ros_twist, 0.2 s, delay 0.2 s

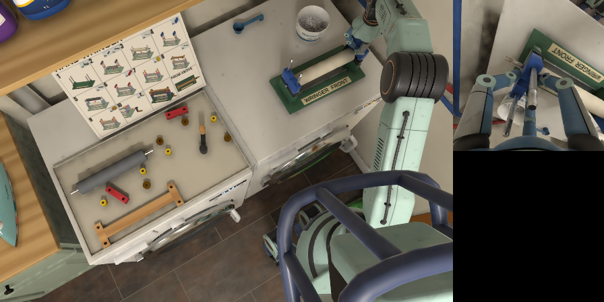R 481 -393 128, 0 -9 -100, 7 99 -9, 14, tips 0 -22 146, 7 9 142, -8 9 142. Base. Camera 127 325 1125, 25 -15 -96, -51 -86 0

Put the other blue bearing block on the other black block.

twist: {linear: {x: 0.001, y: 0.002, z: -0.001}, angular: {x: 0.00, y: 0.00, z: 0.00}}
gripper: {position: 0.013}
thumb: {thumb_x: 0.000, thumb_y: -0.088, thumb_z: 0.040}
index: {index_x: 0.028, index_y: 0.057, index_z: 0.025}
middle: {middle_x: -0.033, middle_y: 0.066, middle_z: 0.034}
cmd_vel: {linear: {x: 0.000, y: 0.000}, angular: {z: 0.00}}
